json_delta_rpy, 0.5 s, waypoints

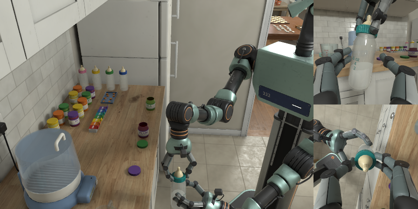R 677 -64 1041, 17 21 -96, 87 -50 5, 40, tips 0 -31 145, 12 26 146, -12 27 146. L 674 -49 976, 51 -80 32, -83 -56 -8, 67, tips 0 42 146, 12 -41 147, -12 -42 147. Camera 1188 428 1753, -55 -66 -51, -77 64 0

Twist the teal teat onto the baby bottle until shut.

{"right": {"position": {"x": 0.0, "y": 0.2, "z": 0.3}, "rotation": {"roll": 0.1, "pitch": -0.1, "yaw": 0.0}, "grip": 0.20, "thumb": {"thumb_x": 0.0, "thumb_y": 23.8, "thumb_z": -7.6}, "index": {"index_x": 0.0, "index_y": -18.9, "index_z": -6.4}, "middle": {"middle_x": 0.0, "middle_y": -18.8, "middle_z": -5.5}}, "left": {"position": {"x": 3.5, "y": 2.4, "z": 0.9}, "rotation": {"roll": 2.3, "pitch": -4.0, "yaw": 1.8}, "grip": 0.52, "thumb": {"thumb_x": 0.0, "thumb_y": -0.2, "thumb_z": -0.2}, "index": {"index_x": 0.0, "index_y": -0.1, "index_z": -0.2}, "middle": {"middle_x": 0.0, "middle_y": 0.5, "middle_z": -0.9}}}
